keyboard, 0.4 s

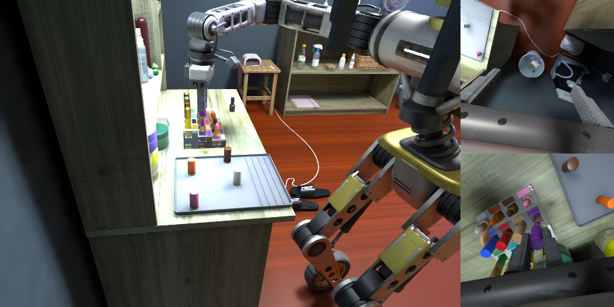R -62 341 788, -1 100 0, -11 0 -99, 19. L 138 62 277, 0 100 0, 33 0 -95, 110. Base. Camera 469, 3 53 85, 100 -5 0

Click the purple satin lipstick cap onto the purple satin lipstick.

R> f4 x10
